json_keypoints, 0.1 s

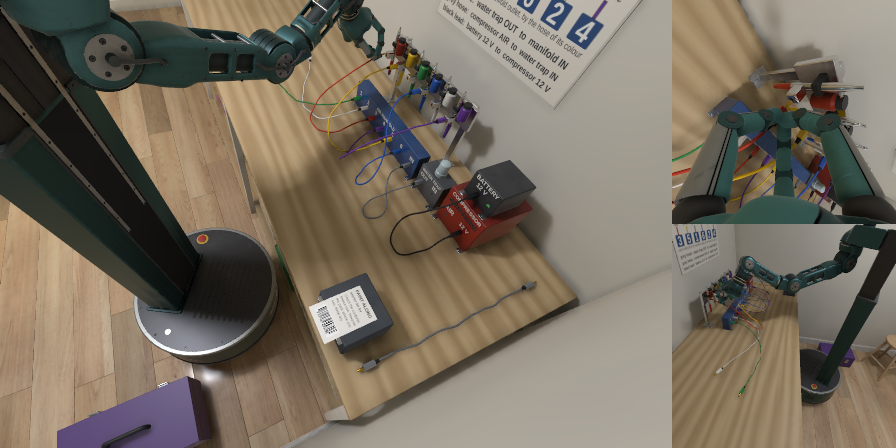R 530 540 945, 68 21 -71, 66 -59 46, 0, tips 0 -11 149, 2 1 145, -9 5 149. Base. Camera 441 -419 1432, 3 55 -84, 99 9 9
{"arm": {"points": [448.5, 515.0, 1029.3, 523.2, 545.8, 940.0, 536.4, 534.1, 949.3], "thumb": [0.0, -11.0, 149.4], "index": [1.8, 1.0, 145.3], "middle": [-8.7, 5.0, 149.5]}, "base": [0.0, 0.0, 0.000]}

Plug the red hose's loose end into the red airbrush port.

{"arm": {"points": [453.1, 518.3, 1030.2, 527.7, 549.0, 940.8, 541.0, 537.2, 950.1], "thumb": [0.0, 1.0, 142.4], "index": [-6.2, -3.9, 139.3], "middle": [8.3, -5.0, 137.5]}, "base": [0.3, 0.0, 0.000]}
